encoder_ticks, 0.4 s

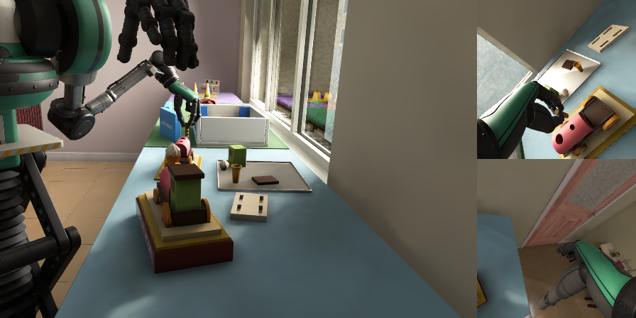R joints 112 17 -85 95 -107 91 -102, 484 52 1194, 0 0 -100, 100 0 0, 96, tips 15 -12 123, 21 106 124, 4 106 125, -13 107 122, -28 104 102. L joints -33 5 105 116 70 -97 -42, -30 603 975, 1 1 -100, -87 -50 -1, 4, tips 15 -35 124, 23 -54 125, 6 -54 125, -10 -42 58, -22 -41 52. Torso joints 315. Base. Camera 849 -244 1198, -59 76 -27, 78 62 5
3326,2239,1077,3130,829,3082,883,96,15,-12,123,21,106,124,4,106,125,-13,107,122,-28,104,102,1675,2104,3239,3366,2844,949,1569,4,15,-35,124,23,-54,125,6,-54,125,-10,-42,58,-22,-41,52,315,0,0,2048

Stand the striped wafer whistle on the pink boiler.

3326,2238,1076,3130,829,3082,883,96,15,-12,123,21,106,124,4,106,125,-13,107,122,-28,104,102,1666,2074,3262,3353,2863,945,1528,0,14,-39,123,24,-53,125,6,-50,124,-10,-42,59,-21,-41,53,315,0,0,2048
